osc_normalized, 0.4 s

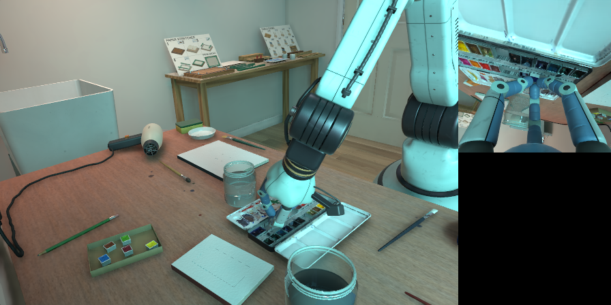R 377 -143 29, -8 -45 -89, 95 -30 7, 4, tips 0 -12 146, 8 8 146, -6 3 144. Base. Camera 784 232 409, -57 -72 -39, -76 65 -7

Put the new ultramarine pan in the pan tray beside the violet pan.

[0.005, -0.007, 0.013, -0.005, -0.005, 0.001, 0.99, 0.000, -0.011, 0.005, 0.018, 0.014, 0.006, -0.019, 0.008, 0.009, 0.000, 0.000, 0.000]
